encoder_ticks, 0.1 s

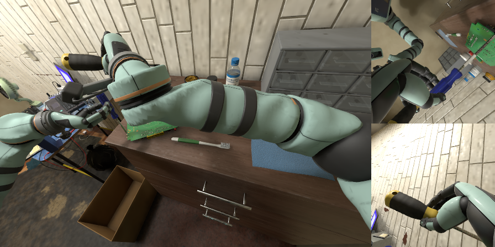R joints 113 8 -57 90 23 -63 123, 496 320 261, 26 85 -45, 70 15 70, 20, tips 12 21 105, 17 53 105, 3 54 105. L joints -7 59 48 119 -54 65 15, 464 382 146, 96 -29 0, 29 96 0, 15, tips 13 -24 104, 18 -51 105, 3 -51 105. Torso joints 83. Camera 270 34 368, 60 32 -73, 33 -93 -13
3336,2142,1395,3067,2313,1327,3448,20,12,21,105,17,53,105,3,54,105,1965,2720,2599,3398,1429,2784,2215,15,13,-24,104,18,-51,105,3,-51,105,83

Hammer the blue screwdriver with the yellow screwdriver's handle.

3333,2142,1396,3070,2309,1327,3450,5,14,37,99,17,42,102,4,49,103,1965,2720,2599,3398,1429,2783,2215,0,15,-39,100,17,-40,101,3,-46,103,83
